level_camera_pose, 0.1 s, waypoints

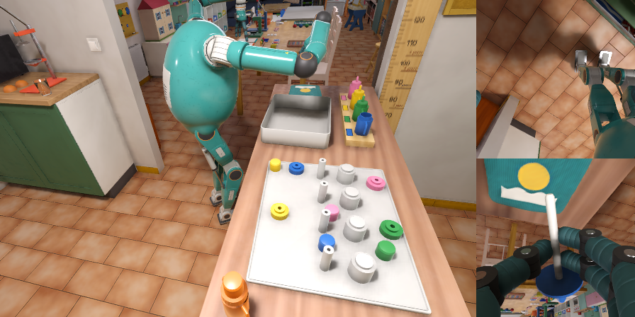R 326 425 1359, -10 86 51, -99 -2 -16, 2, tips 0 -10 145, 12 9 146, -12 10 147. L 2 376 1741, 0 100 -1, 36 -1 -93, 126, tips 0 75 145, 12 -74 147, -12 -74 147. Base. Camera 1475, -4 61 79, 100 6 0
R582606590490586551401498484002t500500500i500500500m500500500 L500594685500600499536499407126t500500500i500500500m500500500 B500500500

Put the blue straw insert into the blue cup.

R570602612476572565405497469000t500509496i500492497m500492497 L500594685500600500536500407126
